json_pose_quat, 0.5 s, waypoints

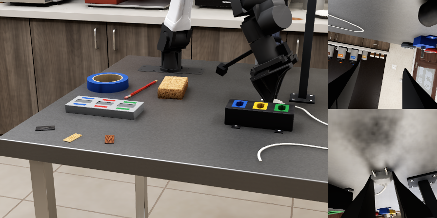R 330 -5 14, 12 48 -87, -97 25 0, 34. L 354 297 115, 89 -5 -45, 6 100 1, 75. Camera 1448 -28 390, -92 -20 -34, -21 98 0
{"right": {"position": [0.330, -0.005, 0.014], "rotation": [0.204, -0.593, 0.763, 0.159], "gripper": 0.034}, "left": {"position": [0.354, 0.297, 0.115], "rotation": [0.523, 0.030, 0.852, -0.010], "gripper": 0.075}}

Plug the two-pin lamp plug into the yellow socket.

{"right": {"position": [0.330, -0.032, 0.019], "rotation": [0.189, -0.626, 0.737, 0.171], "gripper": 0.024}}
